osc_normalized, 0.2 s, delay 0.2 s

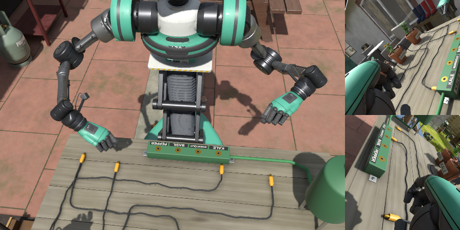R 488 -240 99, 4 15 -99, 27 95 15, 17, tips 17 24 106, 17 70 107, 6 43 74, -10 40 66, -22 39 60. L 402 347 196, 28 -30 -91, -60 68 -41, 18, tips 17 -24 106, 17 -70 108, 6 -43 74, -10 -40 66, -21 -39 60. Base. Camera 1066 112 1035, -62 -10 -78, -11 99 -4

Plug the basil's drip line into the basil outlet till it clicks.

[0.065, 0.034, -0.160, -0.081, 0.046, 0.139, 0.63, 0.000, 0.000, 0.000, 0.000, 0.000, 0.000, 0.000, 0.000, 0.000, 0.000, 0.000, 0.000, 0.000, 0.000, 0.000, 0.000, 0.000, 0.000, 0.000, 0.000, 0.000, 0.63, 0.000, 0.000, 0.000, 0.000, 0.000, 0.000, 0.000, 0.000, 0.000, 0.000, 0.000, 0.000, 0.000, 0.000, 0.000, 0.000, 0.000, 0.000]
